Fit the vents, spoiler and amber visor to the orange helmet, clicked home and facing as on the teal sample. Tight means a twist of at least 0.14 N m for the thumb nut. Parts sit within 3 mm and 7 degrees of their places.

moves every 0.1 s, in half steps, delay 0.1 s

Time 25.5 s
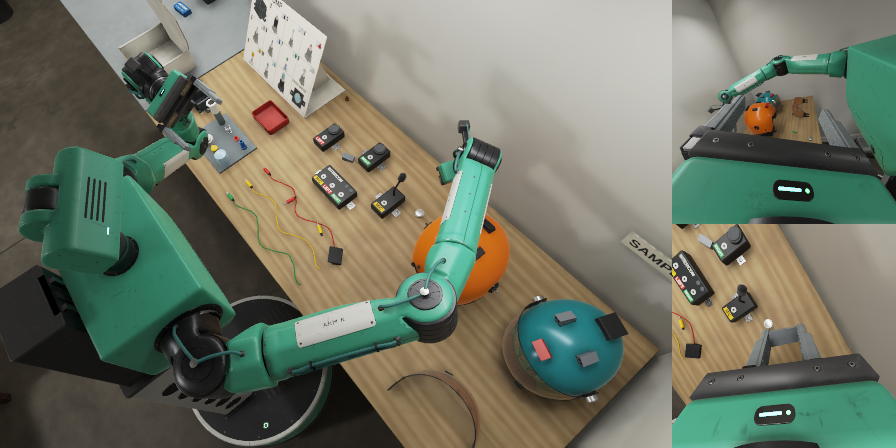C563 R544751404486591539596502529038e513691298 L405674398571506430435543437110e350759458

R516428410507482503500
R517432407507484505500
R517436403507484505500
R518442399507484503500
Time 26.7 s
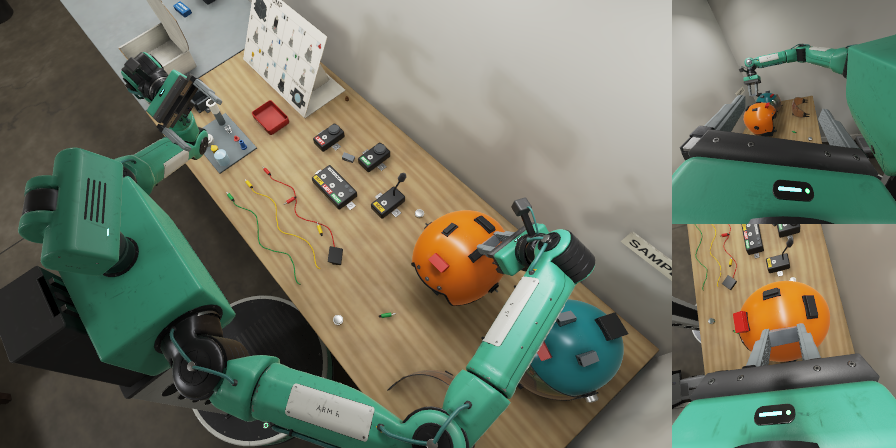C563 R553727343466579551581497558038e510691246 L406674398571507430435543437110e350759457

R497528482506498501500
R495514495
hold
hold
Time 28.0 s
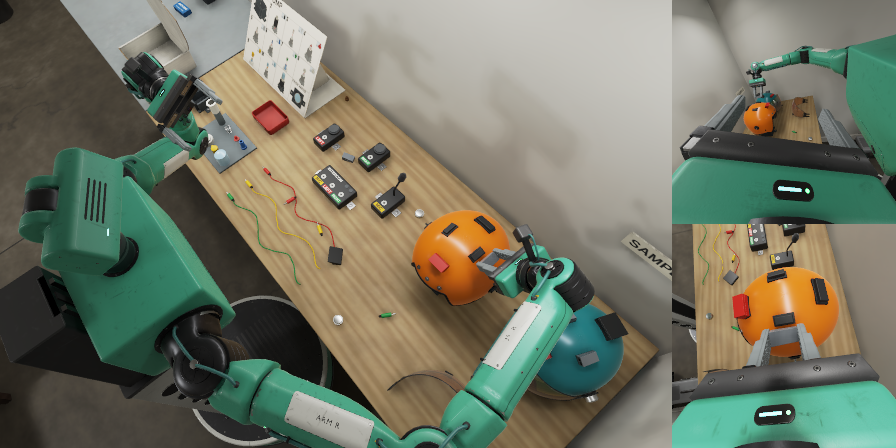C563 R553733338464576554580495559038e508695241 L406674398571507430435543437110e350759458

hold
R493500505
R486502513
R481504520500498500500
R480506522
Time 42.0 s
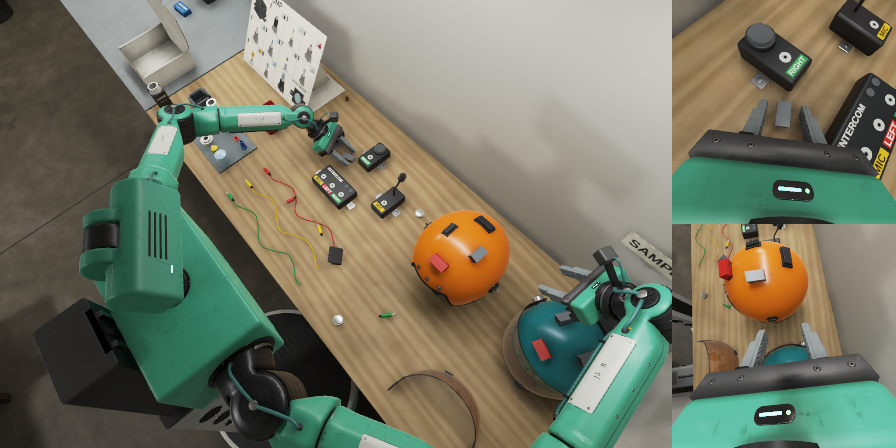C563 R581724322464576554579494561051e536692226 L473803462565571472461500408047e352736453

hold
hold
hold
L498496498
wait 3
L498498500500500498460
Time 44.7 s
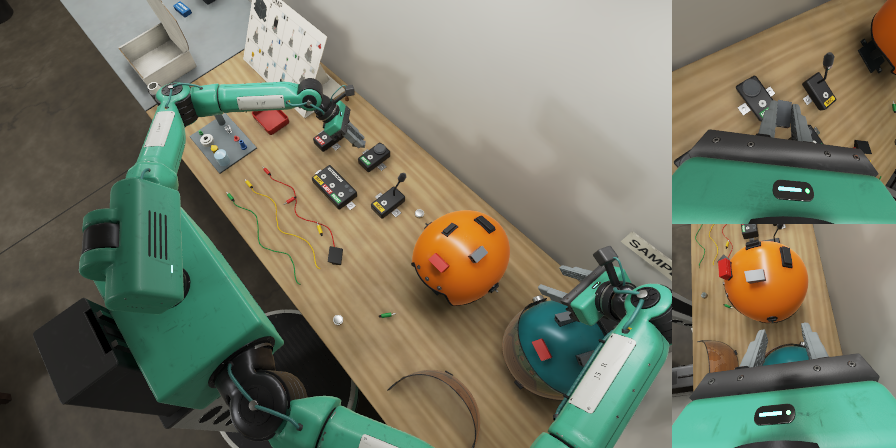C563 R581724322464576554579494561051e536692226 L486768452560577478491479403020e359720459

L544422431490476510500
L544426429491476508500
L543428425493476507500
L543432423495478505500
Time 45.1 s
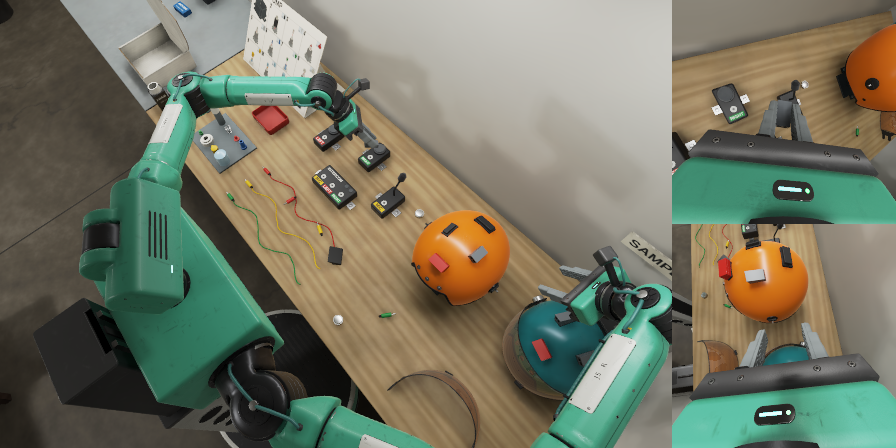C563 R581724322464576554579495561051e536692226 L496752437558580483510473404020e371713460

L542436421497480505500
L541438417496478503500e585464486
L543440415496478503500e588464482
L541444413498480500500e587462478
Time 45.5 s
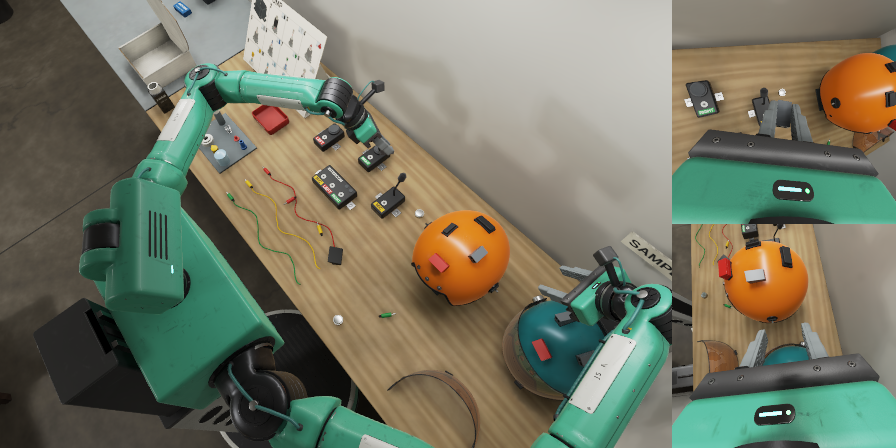C563 R581724322464576554579495561051e536692226 L505738420557582490526470408020e387707458

L540450411500480498500
L540452409500480498500
L539458405501480496500
L539466403503480493500
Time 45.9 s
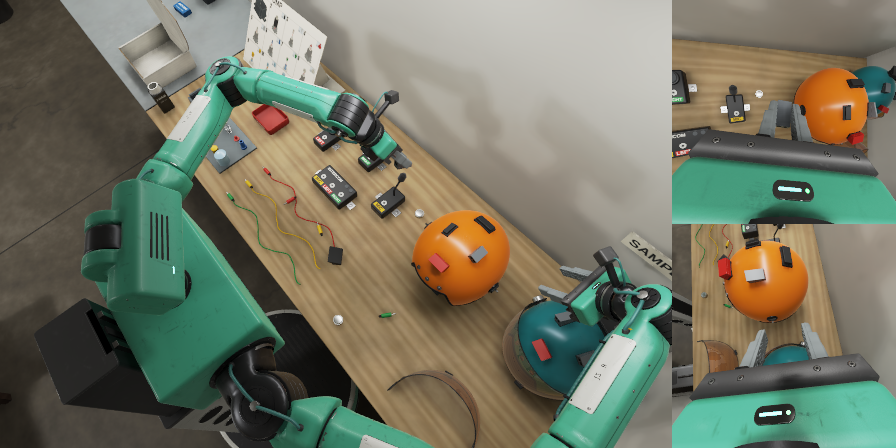C563 R581724322464576554579495561051e536692226 L515727401558582498540470413020e406699452

L539474401502478489500
L537484402504478487500
L531500403507478482500
L524516408506478479500e576498437
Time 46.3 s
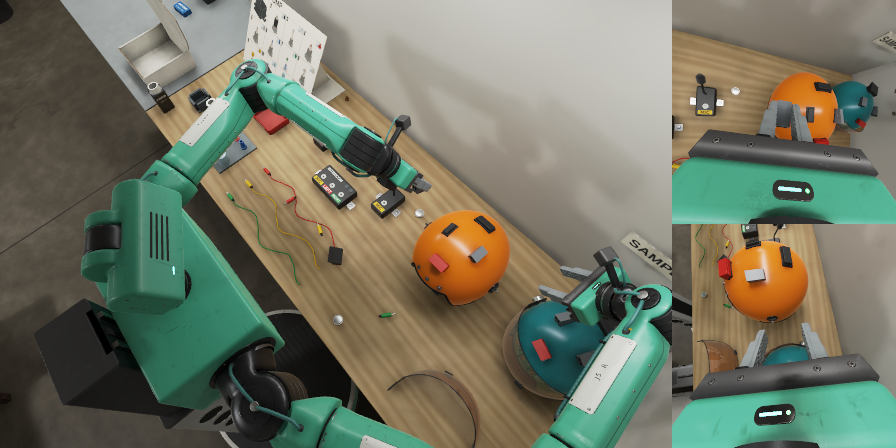C563 R581724322464576554579495561051e536692226 L523722380562578509551469420020e425694441

L516528420506480477500
L509534437506484479500
L502532459505488483500
L500522478504492487500
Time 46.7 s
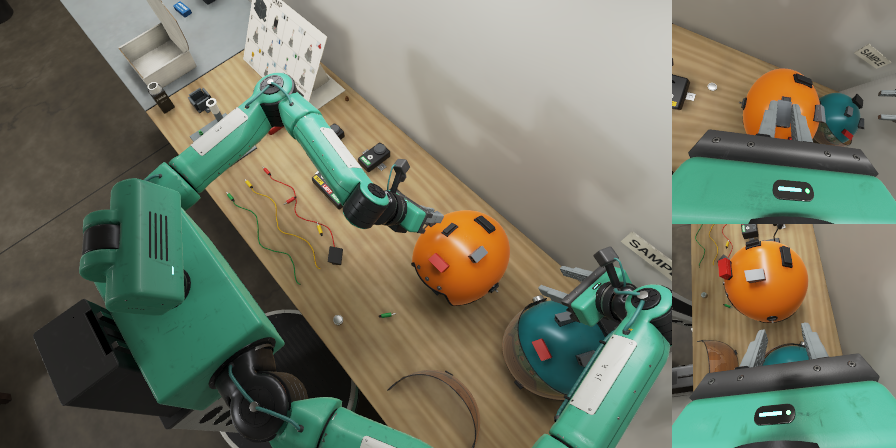C563 R581724322464576554579494561051e536692226 L528727363571566523557464426020e439695429

L497512493
hold
hold
hold
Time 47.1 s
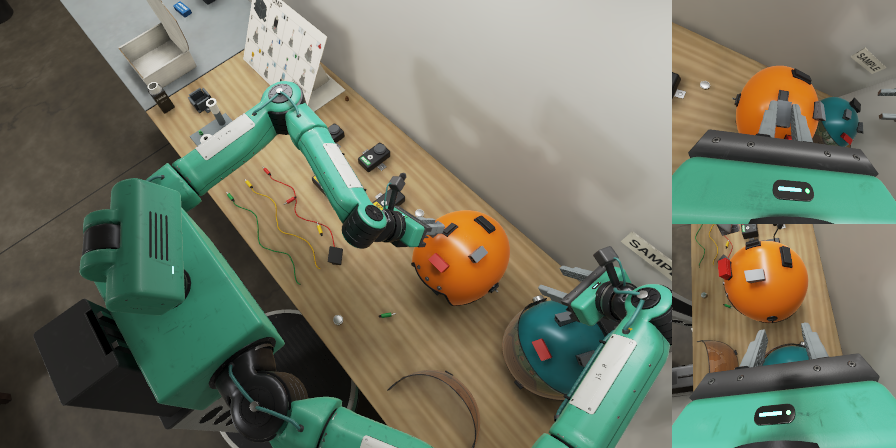C563 R581724322464576554579495561051e536692226 L528731360574562526558462427020e441697426

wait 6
L496498501
hold
hold
hold
L503500504
L507502507
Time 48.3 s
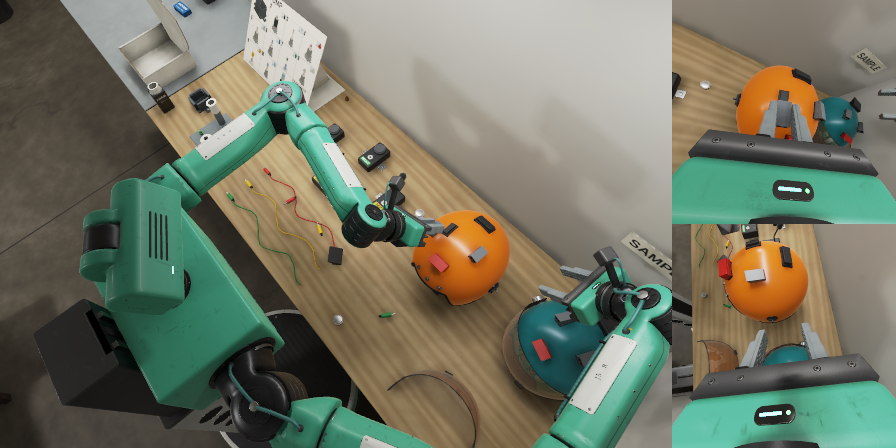C563 R581724322464576554579494561051e536692226 L528731360574562526557462427020e441697426

L516506511
L523510516500500498500
L525512516
L523512514
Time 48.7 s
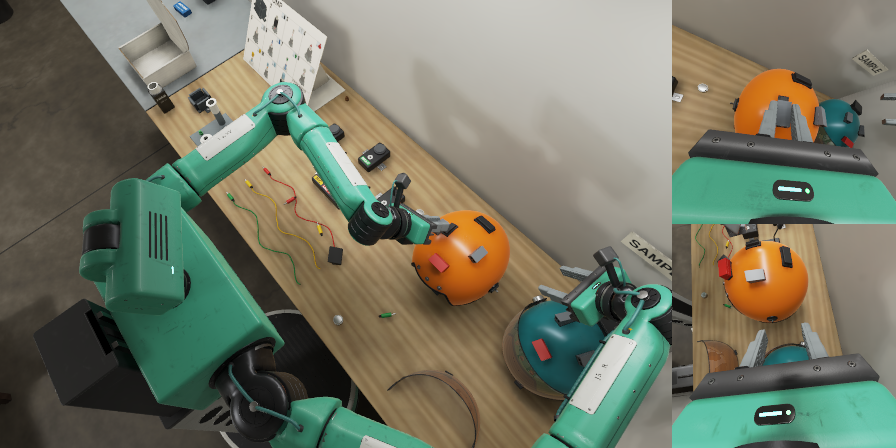C563 R581724322464576554579494561051e536692226 L532732362574562526557462427020e441699426

L516512507
L509512502
L504512499
L504512497
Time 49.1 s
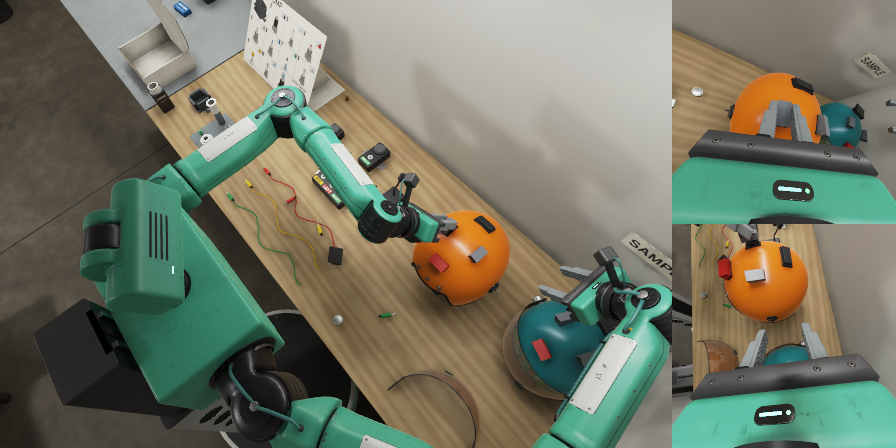C563 R581724322464576554579494561051e536692226 L536736364574562526557462427020e442701426

L502510498
hold
L498504498
hold
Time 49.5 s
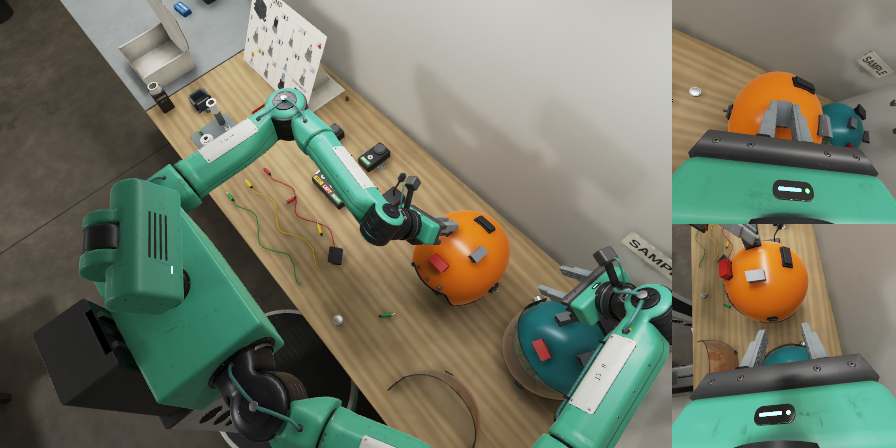C563 R581724322464576554579494561051e536692226 L537737363575561526557462427020e442702425

hold
L502508500e504496497
L504512499e503500495
L508518499
L512526500
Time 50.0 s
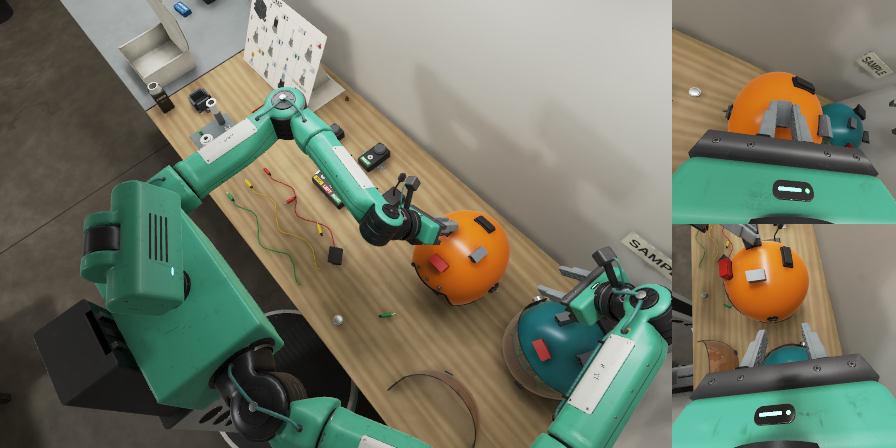C563 R580724322464576554579495561051e536692226 L537737363575561527557461427020e443701425

L516534499
L520536498
L520538498
L518536499
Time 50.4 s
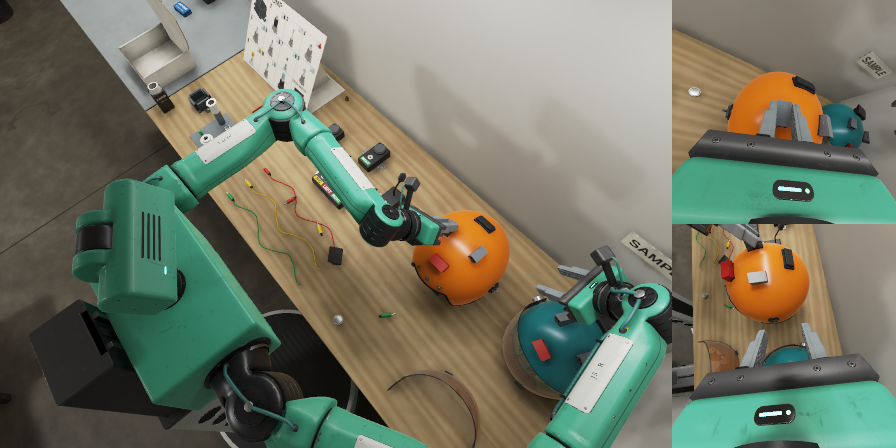C563 R579723322464576554579494561051e536692226 L537738363575560527557461427020e443702424

L512526500
L506514501
L500504500
L496496501
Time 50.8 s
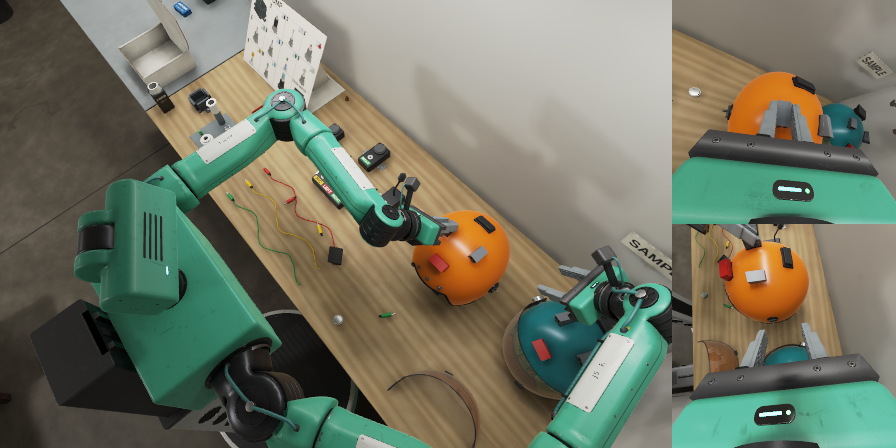C563 R581724322464576554579494561051e536692227 L537738363575561527557462427020e443702425

L496494501
hold
hold
hold
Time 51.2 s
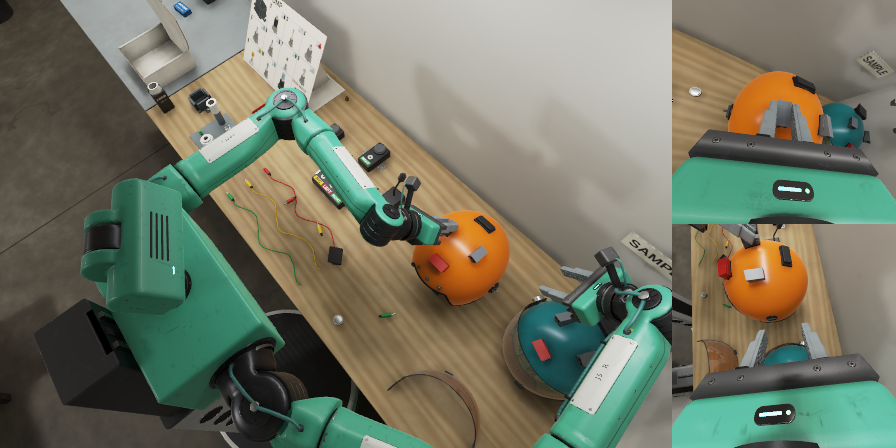C563 R581724322464576554579495561051e536692226 L537738363575561527557462427020e443702425

L498496498500502500513
hold
L494492499
L488488500
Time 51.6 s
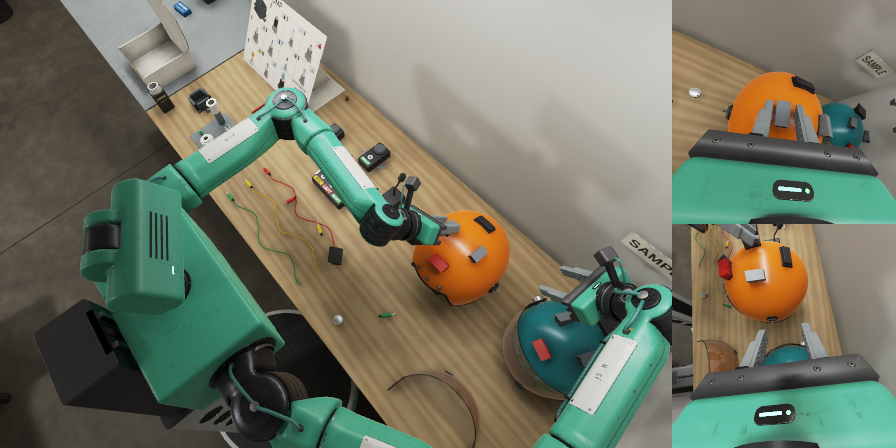C563 R581724322464576554579494561051e536692226 L537737363575561526557462427033e442701425

L482480499
L475470499
L467460498
L463454497e491470508
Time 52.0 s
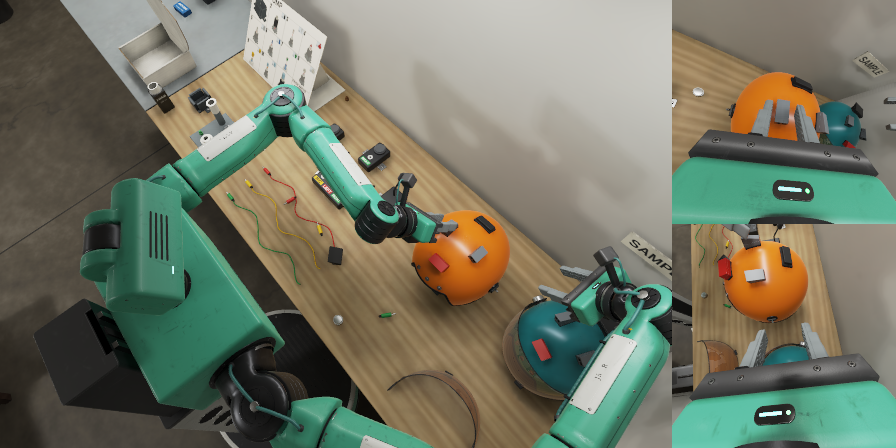C563 R581724322464576554579495561051e536692226 L534733363575561526557462427033e441699426

L467458498
L475468499
L486482501
hold
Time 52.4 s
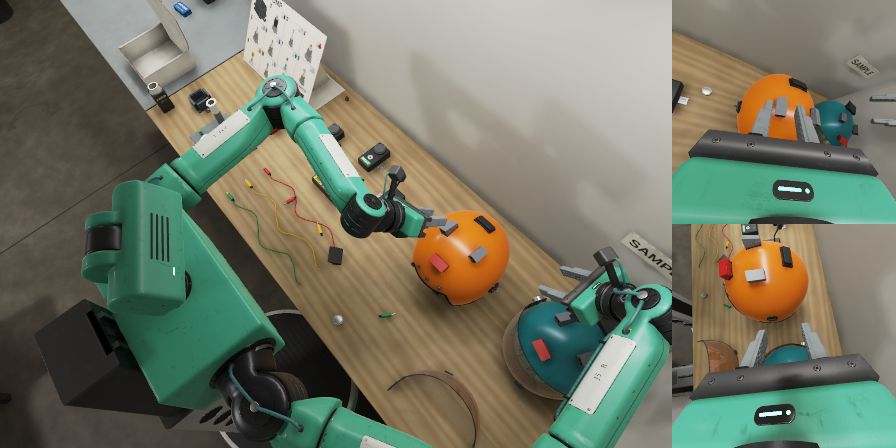C563 R581724322464576554579494561051e536692226 L528725363575561526557462427033e439694428

hold
hold
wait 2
L495500505
L492502514
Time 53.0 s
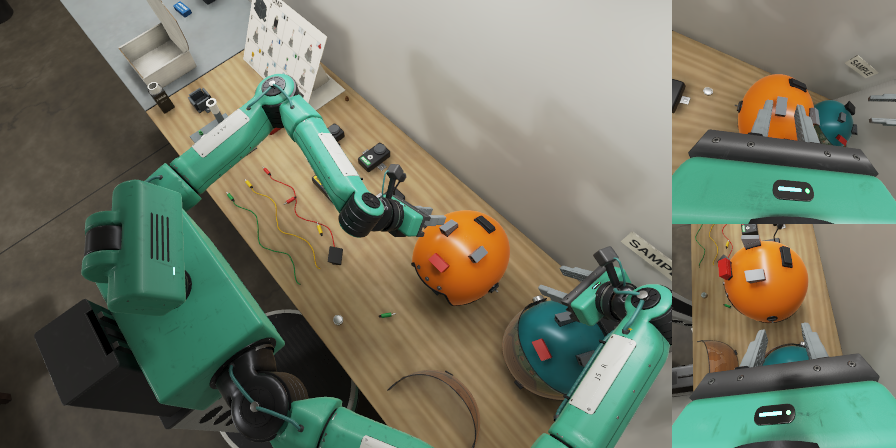C563 R581724322464576554579494561051e536692226 L528724363575561526557462427033e439694428

L487506529498500502500e482528522
L482510546e470546534
L475516562498502502500e455556543
L467522575e440562550
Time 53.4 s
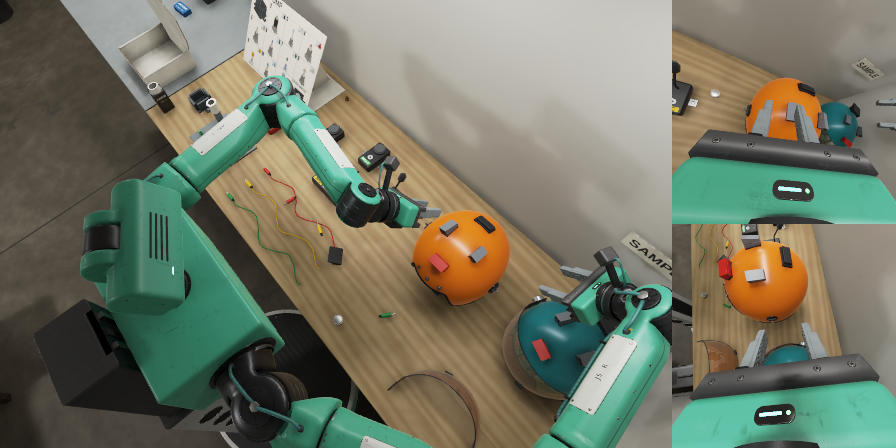C563 R581724322464576554579494561051e536692226 L525726370574562525557462427033e435699433

L460528589500500502500e428568552
L449532599503500504500e414574553
L441536607505500505500e403578549
L431540612507498505500e390576545
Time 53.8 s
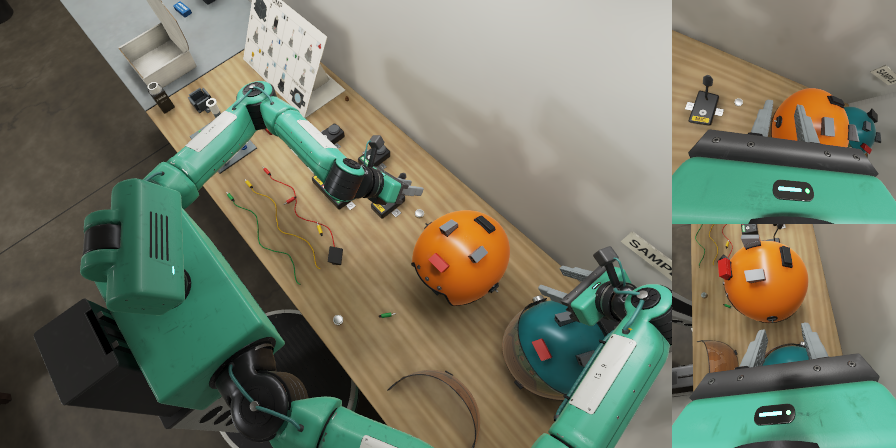C563 R581724322464576554579495561051e536692226 L516733389573564525557464426033e420713444

L420544615511498504500e379570539
L411544612513498506500e372562532
L406542607516498509500e376552521
L403538600518498511500e377540515
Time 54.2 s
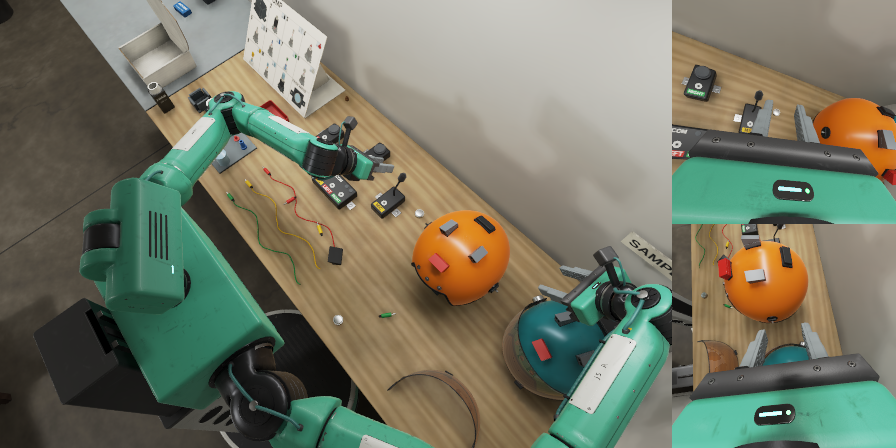C563 R581724322464576554579494561051e536692226 L500742414570565531559472424033e394727453

L403534589520498510500e381530508
L407528578520498510500e391518502
L414522565518498511500e404508500
L426516552516498509500e420504497
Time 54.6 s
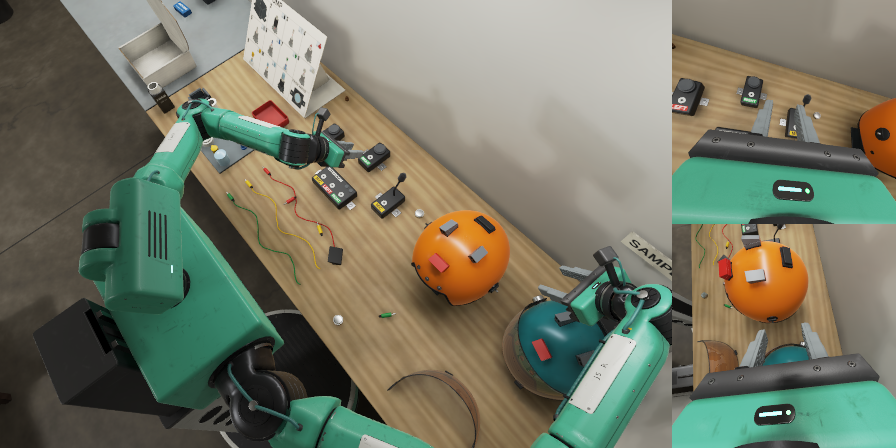C563 R581724322464576554579494561051e536692226 L480750432564565541562488422033e368734455

L438510540514500510500e438502495
L455506529512500508500e455498496
L471504518507500505500e473498497
L485500507
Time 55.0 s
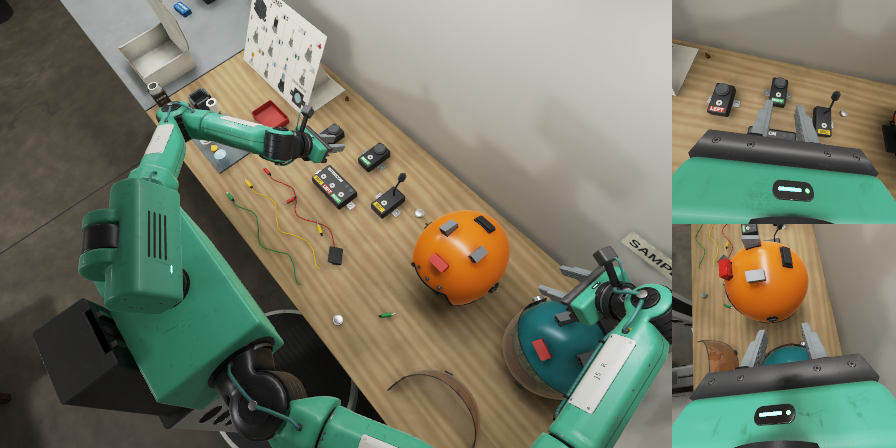C563 R581724322464576554579494561051e536692226 L468752440560565547562499422033e353734454

hold
hold
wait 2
L498500498
L500500498
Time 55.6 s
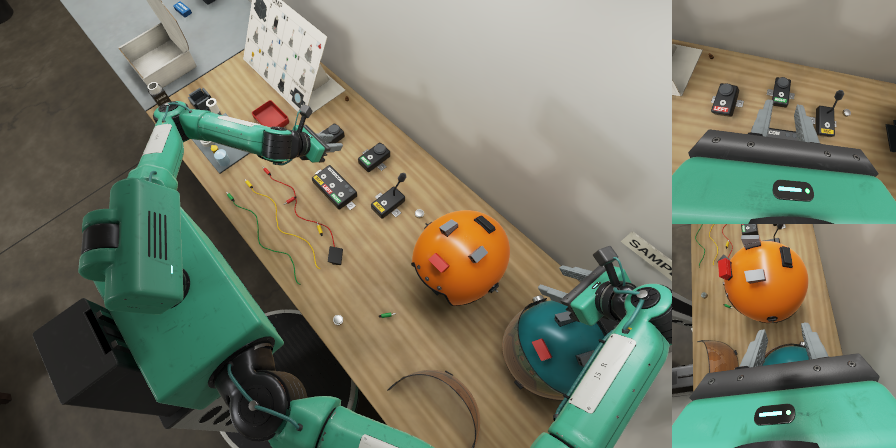C563 R581724322464576554579495561051e536692226 L467752441560565547562500422033e351733454

hold
hold
hold
R498492498 L498492498
R498480498e503484506 L498480498e504484499
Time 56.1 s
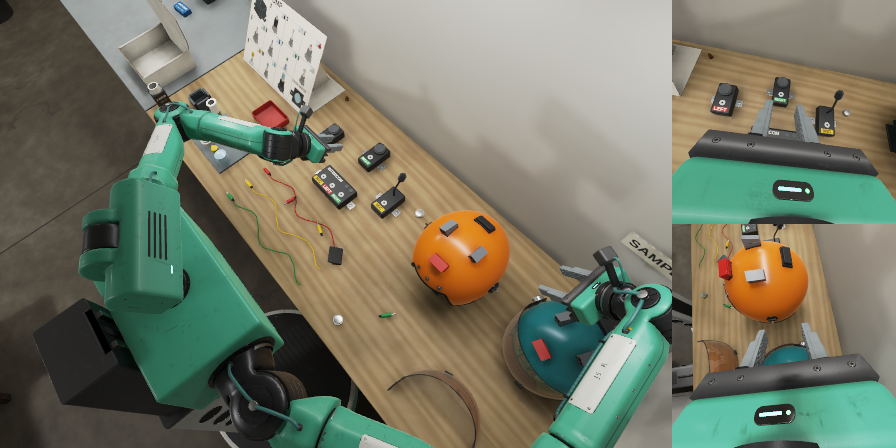C563 R581724322464576554579495561051e536692226 L467752440560565547562500422033e352734454

R498464500e503464506 L498464498e502466500
R496450501e503454506 L496452501e502456500
R496442499e503454507 L496446501e504456501
R496446501e503456507 L498448500e506456501
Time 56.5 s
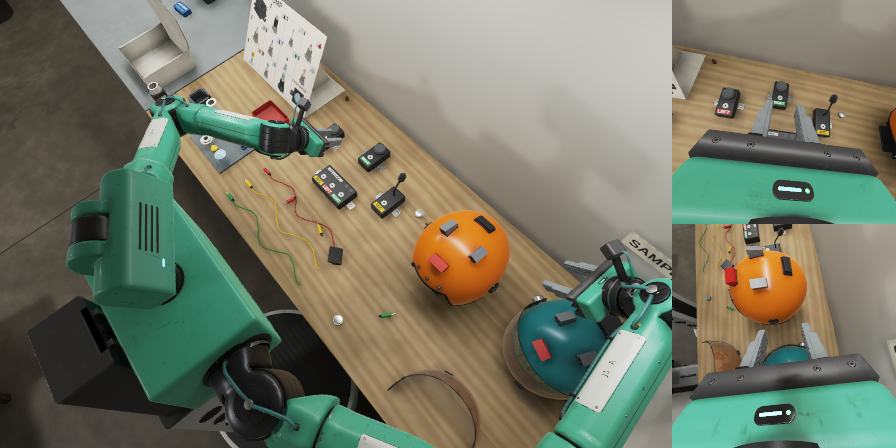C563 R581716322464576554579494561051e536686226 L467744440560565547562500422033e352727454

R498454500e503456507 L498454498e506458501
R498464500e503462506 L498464498e504464499
R498464498e503464506 L498464500e502464500
R496470499e503466504 L498470500e502466498
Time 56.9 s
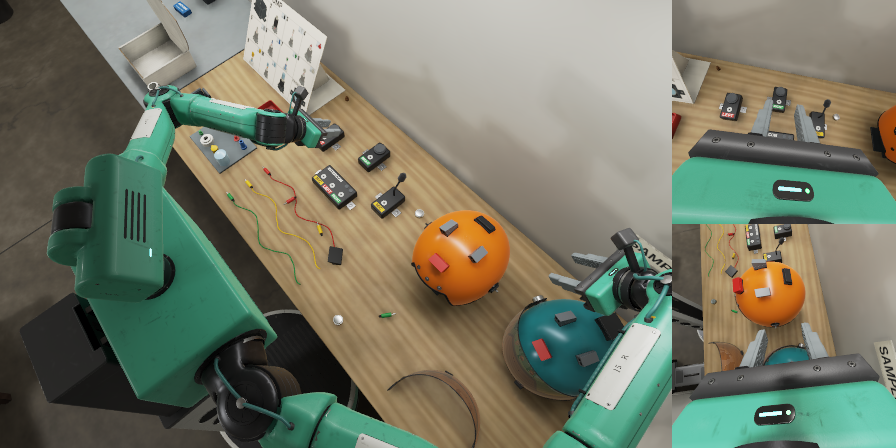C563 R581707322464576554579495561051e536676226 L467735440560565547562500422033e352718454

R498482498e503476504 Le500478498
L498496498
hold
L498496500
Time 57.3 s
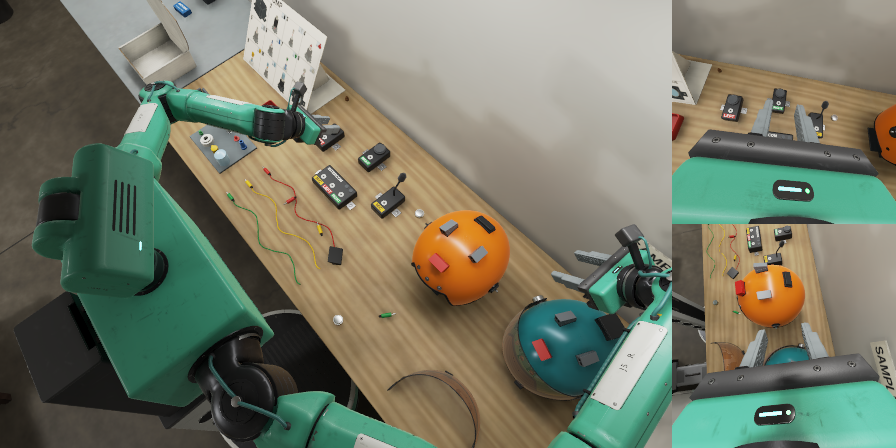C563 R581704322464576554579494561051e536671226 L467732440560565547562500422033e352713454

hold
R496494499
R496486499500498498500
R495478497499494496500
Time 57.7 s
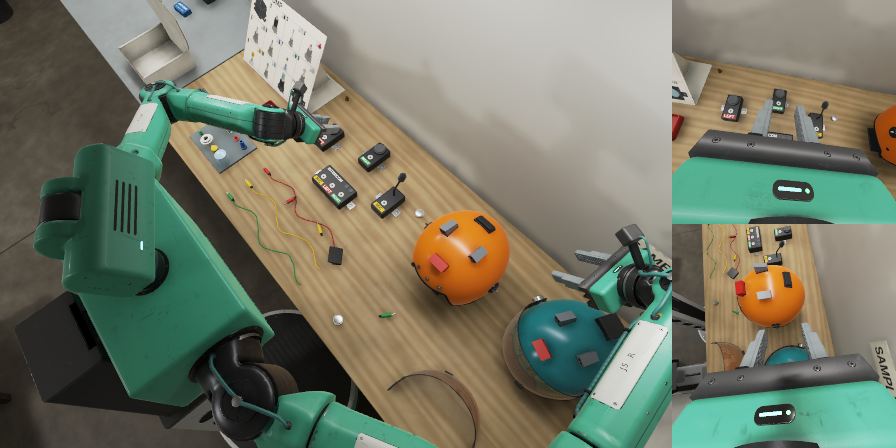C563 R581704322464576554579494561051e536672226 L467732440560565547562500422033e352713454

R484472503497490494500
R467472510495486493500
R443482521494482491500
R422498529494480491505
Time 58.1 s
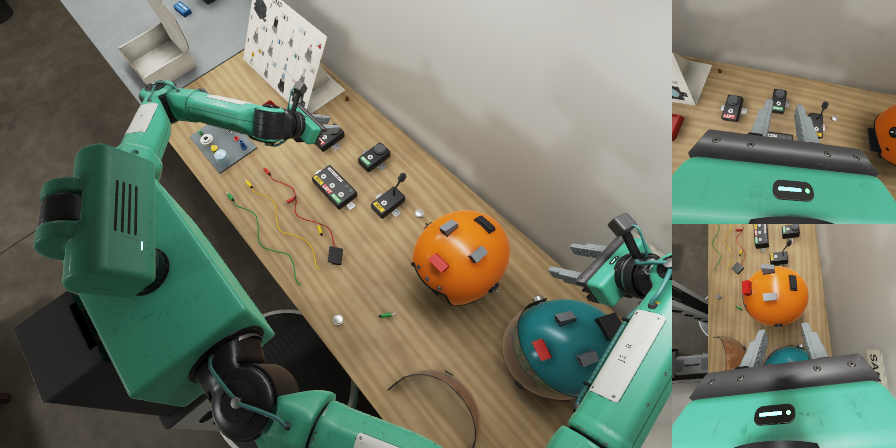C563 R577699323463579549574493567051e536669227 L467732440560565547562500422033e352713454

R409518537495482495500
R406536542497484496505
R406548542497486496500e503506507
R408552542497488496505e507506517
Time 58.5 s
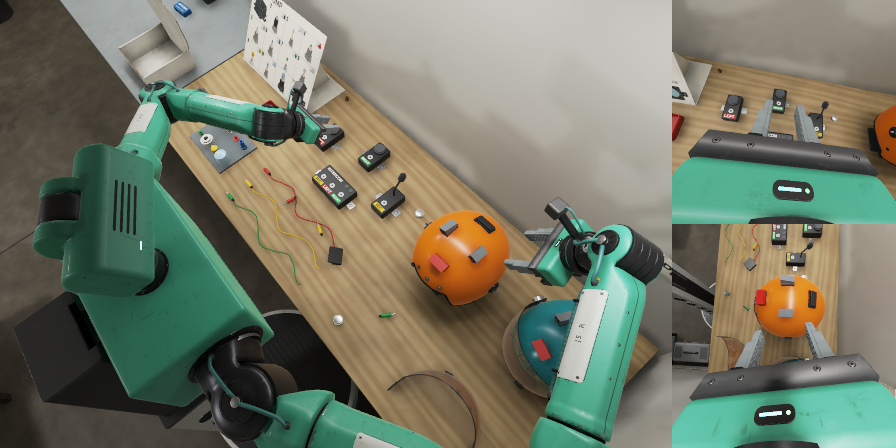C563 R558704332461582541564492577061e536670227 L467732440560565547562500422033e352713454

R408554542498488498500e508506519
R408556540498488500504
R410558539498488498500
R412560539498488498505
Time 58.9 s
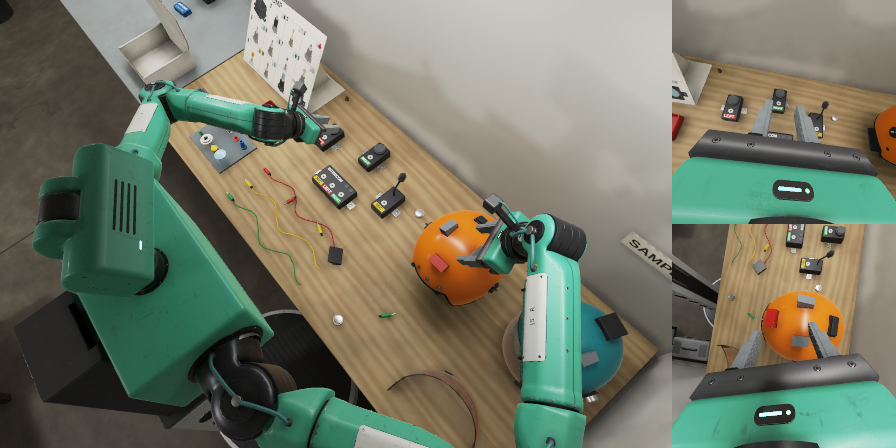C563 R539716341459584536557493582070e538671230 L467732440560565547562500422033e352713454

R414560539498488500500
R414562539498488500504
R414564539498490500500e514518554
R414566539498488500504e513516561 Le504502499
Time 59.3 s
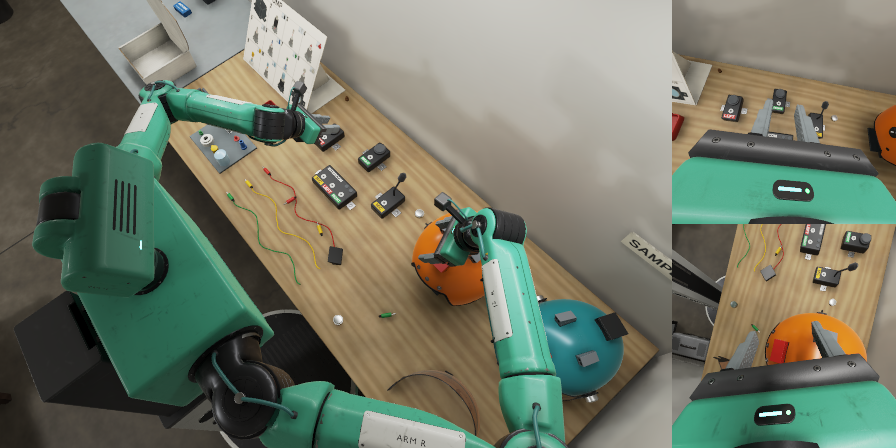C563 R521730350456585530549494587079e540675239 L467732440560565547562500422033e352713454

R417566536500488500500e511520567
R417568536498488500504
R419568535498488500500
R419570533498488500503
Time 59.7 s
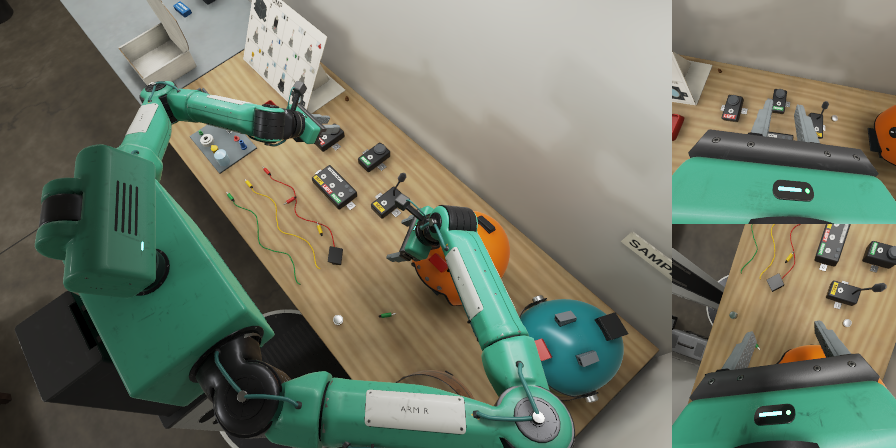C563 R503745358453585525541496591087e543680252 L467732441560565547562500422033e352714454

R421572533500488500500
R423574533500486500500
R422578531498484500500e490540587
R426578530498484500500
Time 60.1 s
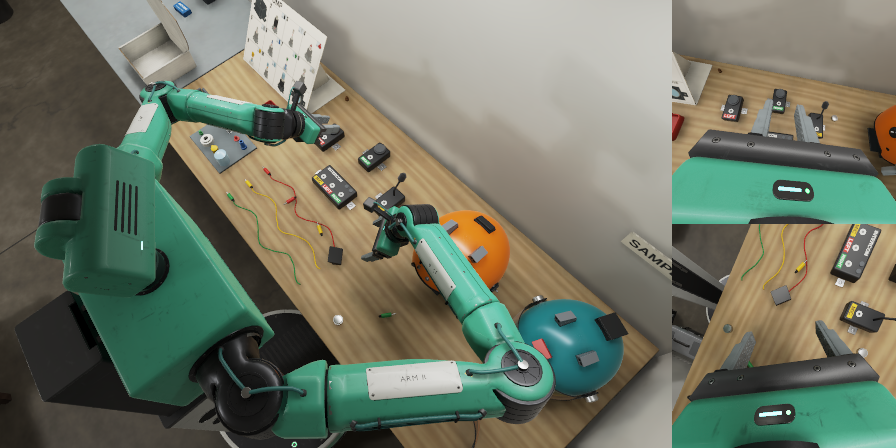C563 R486761366451585519532497595090e543688269 L467732441560565547562500422033e352714454

R430582527498484502500
R431586523498482502503
R442576519500482502500
R452566515500486502500
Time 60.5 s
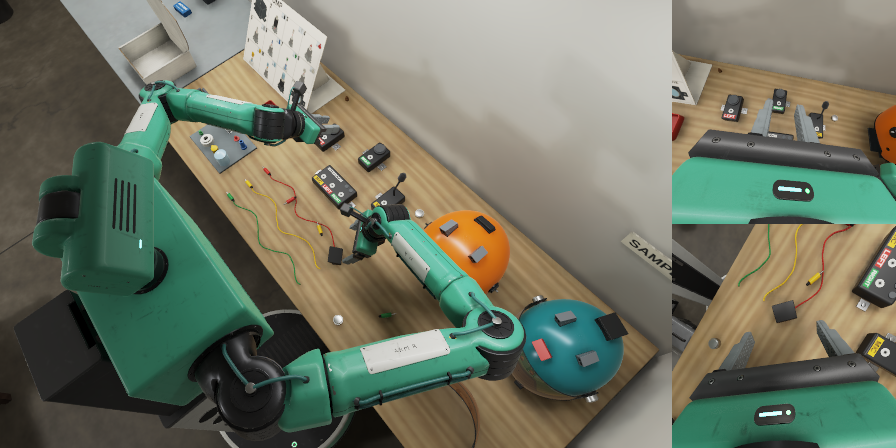C563 R472779372448585511519499598093e539699286 L467732441560565547562500422033e352713454

R467550510500490502500
R478534504500492500500
R492516500500494500500
hold
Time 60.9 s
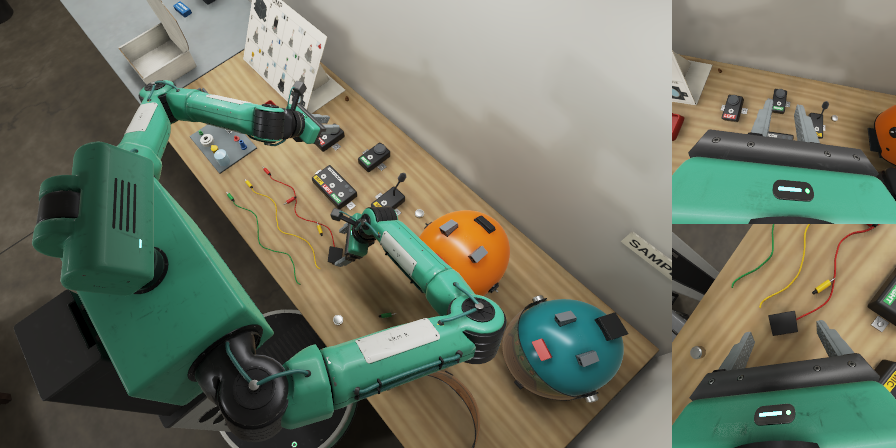C563 R465789374446584506511500599093e534707294 L467732441560565547562500422033e352713454

hold
hold
R500498498
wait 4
R501498496
R503500493
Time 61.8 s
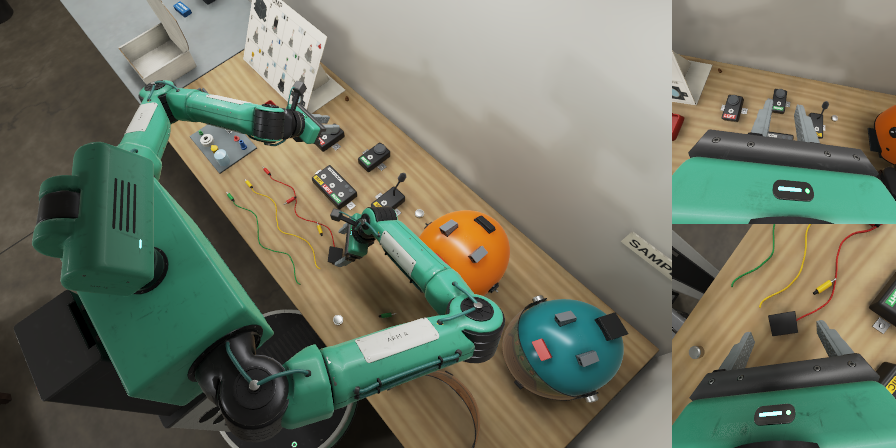C563 R465790374446584506511500599093e534708294 L467732441560565547562500422033e352713454

hold
hold
R498498498
R498498498500500500496
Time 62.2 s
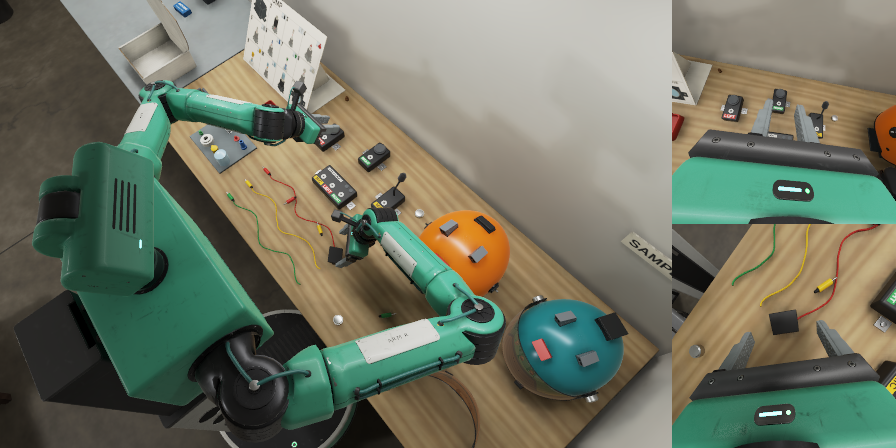C563 R466790374446584506511500599093e534708294 L467732441560565547562500422033e352713454

R498502498
R495510497500502500494
R489522496e494510509
R487530496500502500495
